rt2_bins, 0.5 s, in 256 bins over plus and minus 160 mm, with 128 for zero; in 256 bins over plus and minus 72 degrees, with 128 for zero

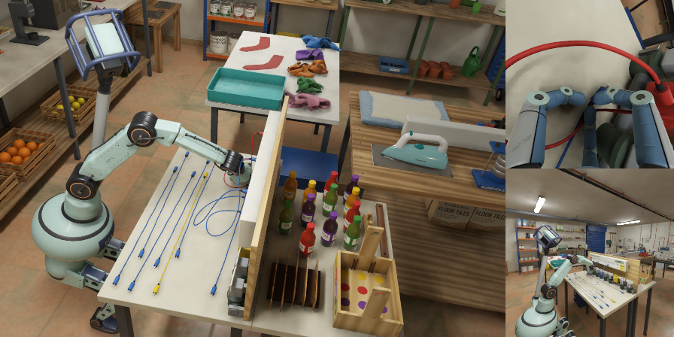R 604 237 10, 17 62 -77, 94 15 32, 14, tips 0 -15 133, 13 7 133, -13 8 132. Base. Camera 792 -1214 1165, -9 79 -60, 98 17 8

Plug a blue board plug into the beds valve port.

0 128 128 128 128 128 128 255 128 133 128 124 126 128 133 125 128 128 128 128
